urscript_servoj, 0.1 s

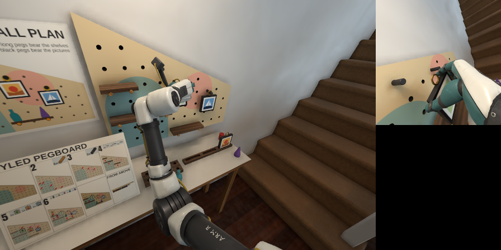R joints 57 -9 96 -53 -72 94, 658 -296 458, 95 -10 -30, -4 -98 18, 85, tips 15 -4 125, 21 86 127, 3 107 125, -13 105 122, -28 96 107. Torso joints 249. Base. Head -30 27. Camera 133 -48 645, 71 -44 -55, -49 -87 6
servoj([0.9958, -0.1549, 1.6709, -0.9287, -1.2496, 1.6352])
rq_move(28)
set_thumb([0.015, -0.004, 0.125])
set_index([0.021, 0.086, 0.127])
set_middle([0.003, 0.107, 0.125])
set_ring([-0.013, 0.105, 0.122])
set_little([-0.028, 0.096, 0.107])
set_torso([0.249])
set_base([0.000, 0.000, 0.0000])
set_head([-0.5181, 0.4723])

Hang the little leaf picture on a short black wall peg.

servoj([1.1113, -0.2126, 1.5881, -0.9426, -1.2866, 1.6002])
rq_move(68)
set_thumb([0.013, 0.013, 0.127])
set_index([0.020, 0.087, 0.127])
set_middle([0.005, 0.091, 0.126])
set_ring([-0.012, 0.098, 0.123])
set_head([-0.5166, 0.4732])
